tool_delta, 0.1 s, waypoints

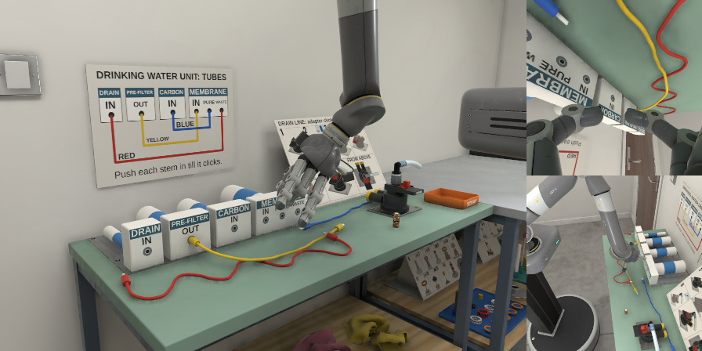R 40 245 904, -65 76 -1, 7 5 -100, 27, tips 0 -27 158, 30 124 157, 0 24 160, -30 125 157. Camera 356, 0 21 98, 100 1 0

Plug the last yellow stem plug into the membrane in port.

R554470460494529454499t500500499i500500500m500500500r500500500
